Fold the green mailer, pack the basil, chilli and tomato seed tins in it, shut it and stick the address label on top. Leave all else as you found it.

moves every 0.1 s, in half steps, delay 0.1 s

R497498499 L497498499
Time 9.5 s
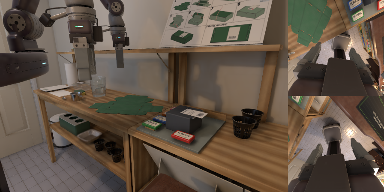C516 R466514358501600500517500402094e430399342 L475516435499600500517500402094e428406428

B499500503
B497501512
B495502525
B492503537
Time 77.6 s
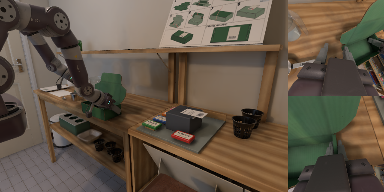C516 R466575455550567555578493438015e426473399 L414554500573566516529492405050e355457454

L522506551495542496500
L523506531496526497500
L511504512
hold
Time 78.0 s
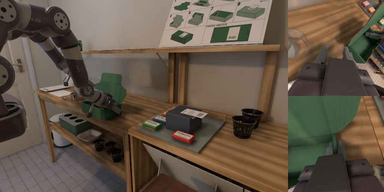C516 R466575455550567555578493438015e426473399 L417554509576564494503488401050e354466469

L502500499
hold
hold
hold
L504502500
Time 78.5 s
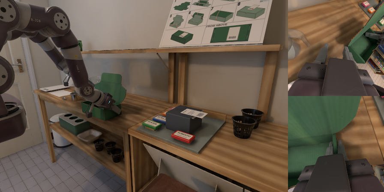C516 R466576455550567555578493438015e426473399 L417554509577564495503488401050e354467469

hold
hold
hold
L522504500497502504500
L543508496494502505500
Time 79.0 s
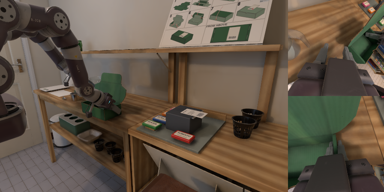C516 R466576455550567555578493438015e426473399 L418555509577564495503488401050e355467469

L541506488494500505500
L527500479496500505500
L504494469
L488492455
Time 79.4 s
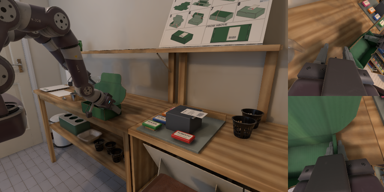C516 R466576455550567555578493438015e426473399 L425556506574567492503484401049e359468468

L488492447497506499500
L500492448496516497500
L516492458495536494500
L533494467493554490500
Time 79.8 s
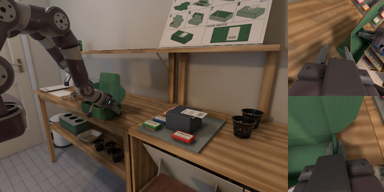C516 R466576455550567555578493438015e426473399 L423554498574567489500484401050e358463464

L542496473490560489500
L546498476493558490500
L545498474499546489500
L544498468507536487500
